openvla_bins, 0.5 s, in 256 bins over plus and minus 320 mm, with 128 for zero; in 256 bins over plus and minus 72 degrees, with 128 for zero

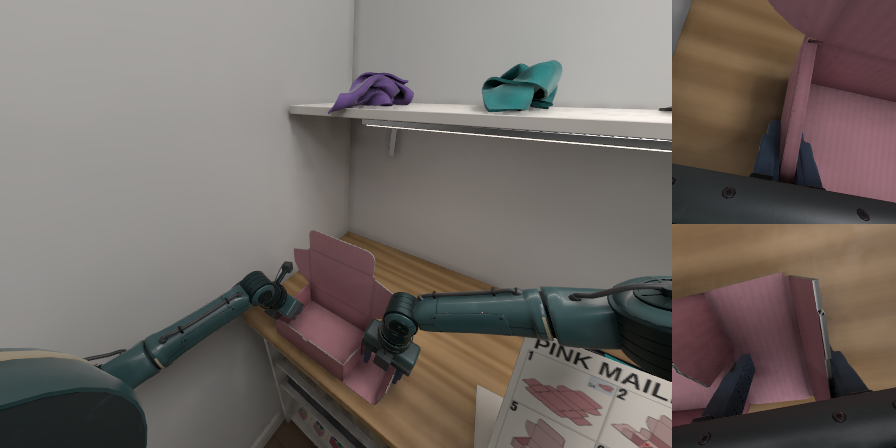R 108 341 535, -8 83 55, 81 38 -44, 63. L -121 257 680, 28 53 80, 82 31 -49, 9. Base. Head 19 31. Camera 591, 0 -86 -51

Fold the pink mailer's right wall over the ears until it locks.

127 130 130 128 128 128 154 128 128 128 128 128 128 0 128 128 128 128 128
